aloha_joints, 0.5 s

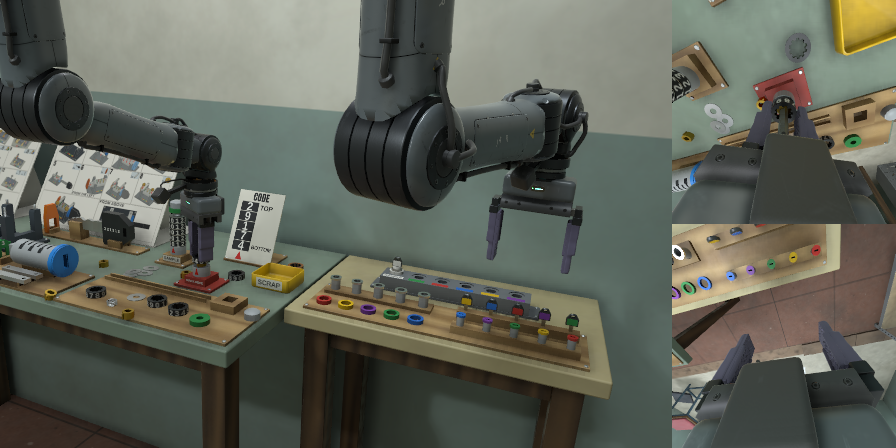R joints -4 -2 16 103 -2 -99 -14, 394 -345 993, 0 0 -100, 0 -100 0, 94. L joints 0 1 6 78 -7 -79 -27, 419 286 871, 0 0 -100, -46 -89 0, 34. Torso joints 677. Base. Camera -416 -399 1244, 87 40 -27, 43 -90 5
[0.004, 0.023, 0.102, 1.367, -0.114, -1.373, -0.471, 0.36, -0.071, -0.027, 0.284, 1.796, -0.040, -1.720, -0.246, 1.00, 0.677, 0.000, 0.000, 0.000]

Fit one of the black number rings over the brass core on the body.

[0.007, 0.024, 0.101, 1.352, -0.113, -1.361, -0.471, 0.47, -0.071, -0.027, 0.284, 1.796, -0.040, -1.720, -0.246, 1.00, 0.677, 0.000, 0.000, 0.000]
